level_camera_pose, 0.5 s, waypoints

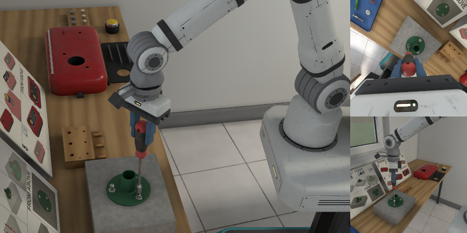R -18 783 896, -1 100 -1, -81 -1 59, 31. Base. Camera 1065, 5 63 78, 100 -7 0
R496696474499600499419499559031 B500500500

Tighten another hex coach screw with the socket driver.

R495696474500600499416500445000
